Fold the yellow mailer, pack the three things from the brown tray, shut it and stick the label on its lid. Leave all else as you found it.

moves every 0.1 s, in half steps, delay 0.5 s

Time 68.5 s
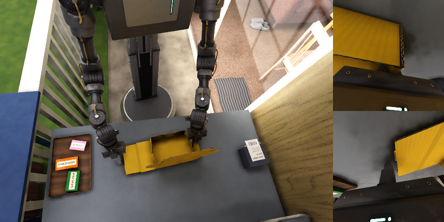C566 R457752284521586454597489523000e423696382 L559753308505589455597506523009e569692408

R537442508502498496500 L494502497499500494500
R541442510501498492520 L496502496498500496500
R543444509503498490500 L496502496498500498500
R543448509503500492540
R545452509504500502500 L496502498
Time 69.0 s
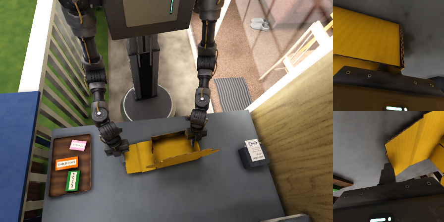C566 R463744285523585452597486522000e427697384 L559753308509590456597502523009e570692407

R551458510504498514533
R556468512506498515500
R558480514507498511530
R554494512511498505500
R549504511510498503500
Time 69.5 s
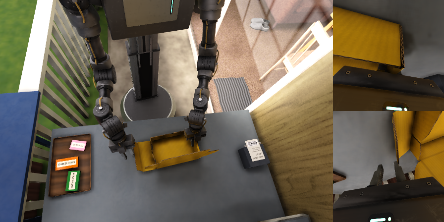C566 R473730288527585454596481522041e438697384 L559753308510590457597500523009e570691406

R547506511
R547508511500500504500
R547514511499500508500
R545522509499500510500
R539528508499498510500
